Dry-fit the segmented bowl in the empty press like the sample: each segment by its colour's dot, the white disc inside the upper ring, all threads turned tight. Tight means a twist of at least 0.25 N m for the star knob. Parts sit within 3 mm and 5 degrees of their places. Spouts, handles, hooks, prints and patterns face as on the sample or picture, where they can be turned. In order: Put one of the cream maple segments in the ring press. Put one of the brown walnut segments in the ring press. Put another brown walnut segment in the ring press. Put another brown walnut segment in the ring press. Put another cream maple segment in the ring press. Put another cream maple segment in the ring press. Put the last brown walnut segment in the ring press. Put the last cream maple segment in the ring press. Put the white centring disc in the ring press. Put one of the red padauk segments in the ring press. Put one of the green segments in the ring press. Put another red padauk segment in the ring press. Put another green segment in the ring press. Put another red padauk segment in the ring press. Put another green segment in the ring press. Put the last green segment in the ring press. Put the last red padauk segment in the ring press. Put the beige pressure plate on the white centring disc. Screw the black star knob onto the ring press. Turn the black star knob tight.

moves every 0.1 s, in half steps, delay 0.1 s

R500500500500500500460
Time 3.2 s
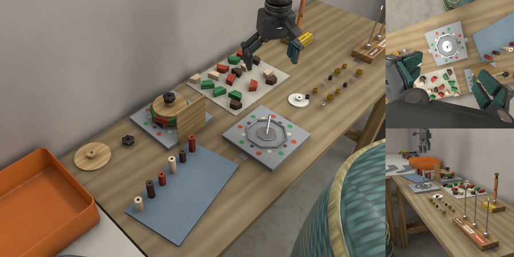C546 R545649451499600499402499482112e613522382

R501500509500498500460
R500500522498494499460
R501510539494484498460
R502524557490472498462
R504534569490466498500
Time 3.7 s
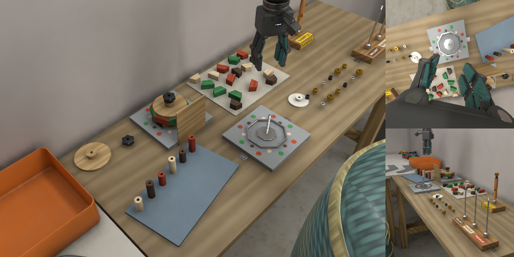C546 R545650457501600497404500474044e613524387

R504536569491464496500
R502536566490462493500
R501536565490462493500
R500538567492462494500
R501540565492464492500e488564564
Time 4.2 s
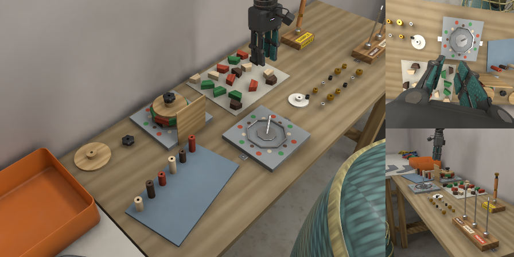C546 R546660476508599487418499443033e614540408

R501538564492464492500e481564559
R501538564493464491500e476564553
R501538564493464491500
R500538563495462491500
R500538563496462490500
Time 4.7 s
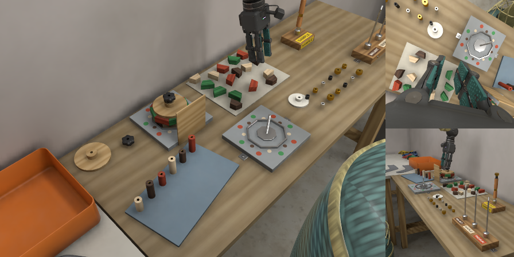C546 R546670494520597484442499419033e608557424

R500540563496462490500
R500540563496462490500
R500540561498464488500
R500538561500464489500
R498538560500462489500
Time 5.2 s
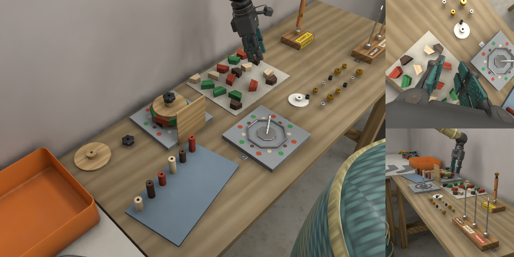C546 R547681511534594489473499404033e598575434

R500540561501462487500
R500542561501462487500e466560518
R498540560501462487500e472558514
R501542559503462488500e472556514
R501542555505466489500
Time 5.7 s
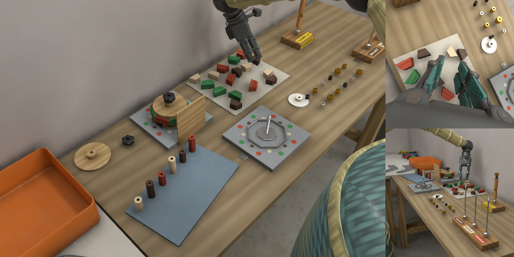C546 R547692528545589502508499400033e589592439

R501540548504472491500
R499532534504482495500
R498522514
R499510502
R500502500502498501500
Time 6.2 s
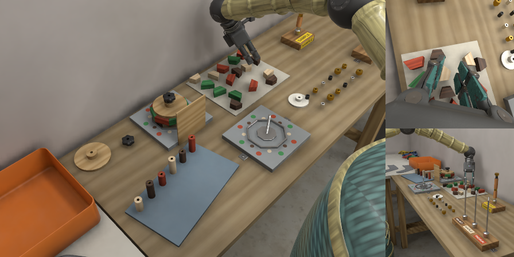C546 R547701537548587512524500403033e584603441

hold
R500498500500500500500
hold
hold
hold
R500506500
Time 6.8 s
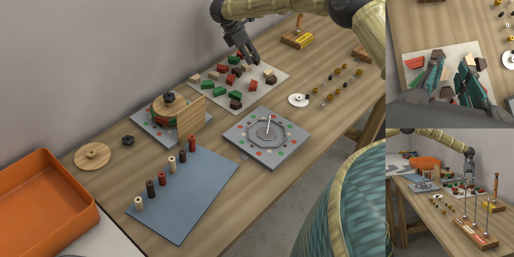C546 R547701537548587513525500403033e584603441

R501514503
R501516503
R501516503
R502516501
R500516500
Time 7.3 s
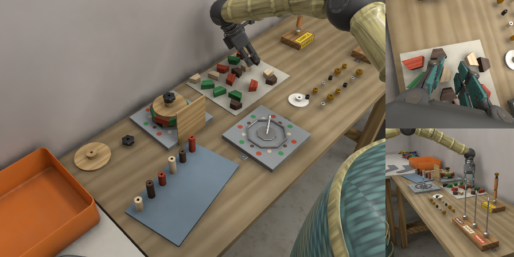C546 R547704537548587512525500403033e584605442

R500514500
R500514500
hold
hold
hold
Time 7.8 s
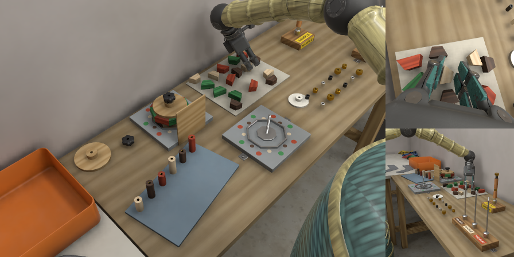C546 R548708537548587512525500403033e583607442

hold
R500500500500502500485
hold
R498500499500500500500
hold
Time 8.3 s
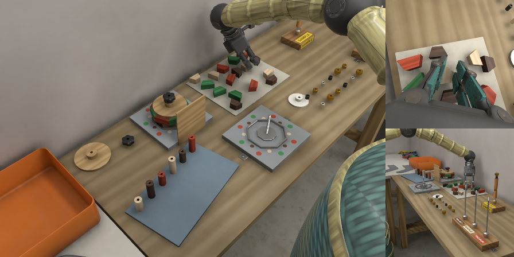C546 R548708537548587512524500403024e583608442

hold
hold
R500480500
R502458496500498500500
R500438480500488500500e521432487
R496434459500476500500e528406479
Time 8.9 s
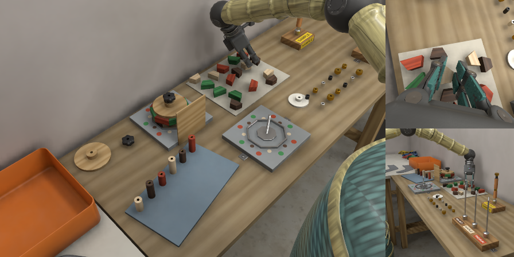C546 R547704537548587513525500403024e584604441

R493444439500468500500e530392471
R490462422498466499500e528396464
R489478413498464499500e525404461
R491490409498462499500e523414460
R491496409498464499500e521426461
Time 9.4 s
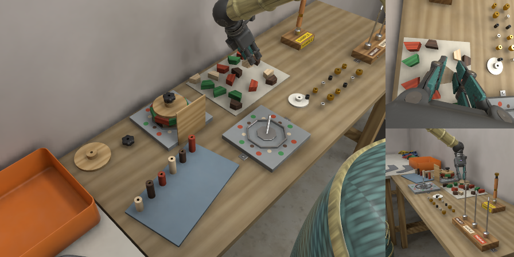C546 R545691520543586527552501414024e591577433

R491498409498464499500e518434462
R490500411497464501500e516440463
R491502409497462501500e513444464
R491504409498464499500e510450465
R490508411498464499500e506456466
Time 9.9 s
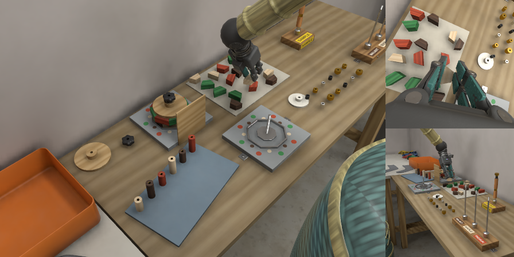C546 R543691496531586540578501438024e595559422

R489510413498464499500e502460464
R492510412498464499500e501462466
R492510410498462499500e500464465
R492512412498462499500e496468468
R491514414498464499500e495474472
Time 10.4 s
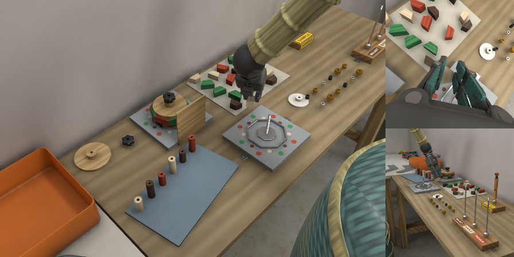C546 R540693472516586548595500469024e595548412

R492516416498464499500e493478475
R494520428497472501500e492490483
R497522446499482502500e492500494
R500520474
R501516492
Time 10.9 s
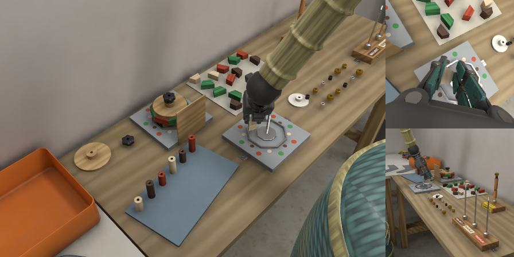C546 R539698451502586550600500496024e592543406

R502508501
hold
hold
hold
R500502500
R503506499500498500500
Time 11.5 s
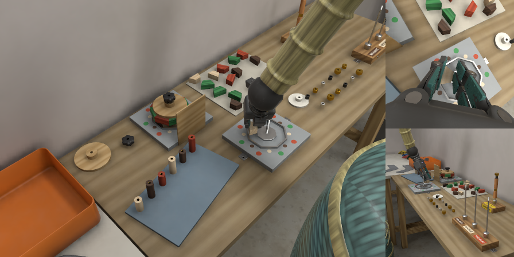C546 R539700451501587550600500497024e592544407

R504508500
R504510502
R502512501
R501512498
R499510497
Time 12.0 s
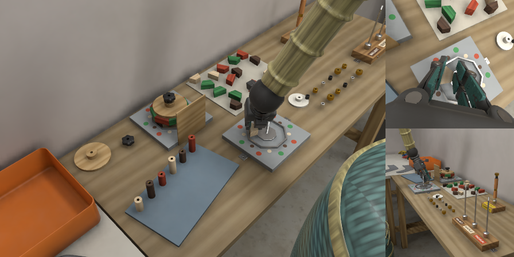C546 R540703451501587550600500498024e591546409

R500510500
R500508500
hold
R500500500
hold
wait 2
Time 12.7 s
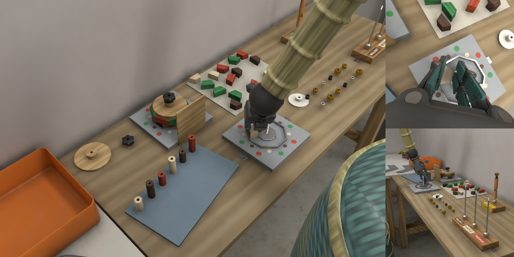C546 R540704451501587550600500497024e591547410

hold
hold
R500500500500500500510
R500500500500500500505
hold
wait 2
